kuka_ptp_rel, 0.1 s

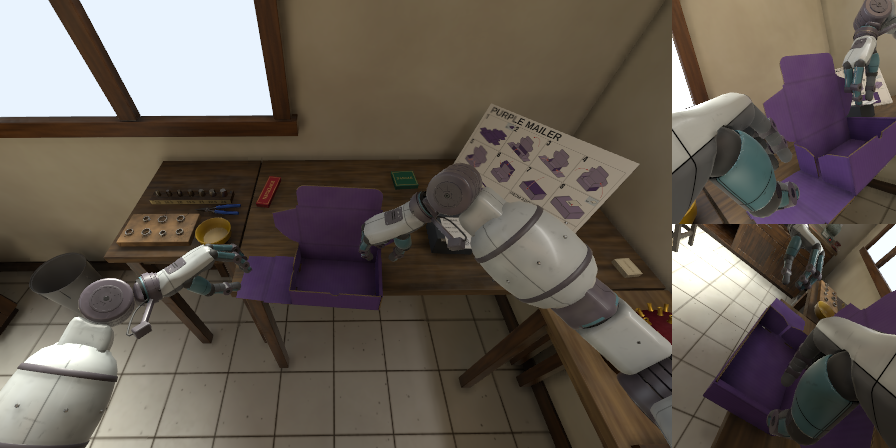R joints 40 41 -37 115 70 -77 -41, 550 -111 137, 10 -4 -99, 8 100 -3, 21, tips 22 29 153, 22 86 155, 8 54 93. L joints -4 32 7 114 92 -50 -41, 508 237 107, 22 -61 -76, -73 42 -54, 28, tips 21 -34 153, 30 -82 154, 6 -82 154. Torso joints 550. Base. Head 0 49. Camera 131 0 727, 66 0 -75, 0 -100 0

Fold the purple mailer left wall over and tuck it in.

R: GRIP(21.4)
L: GRIP(30.8)
L: SET_thumb({thumb_x 0.4, thumb_y 5.6, thumb_z 1.6})
L: SET_index({index_x -0.5, index_y -7.0, index_z 1.5})
L: SET_middle({middle_x 0.0, middle_y 5.0, middle_z -3.5})
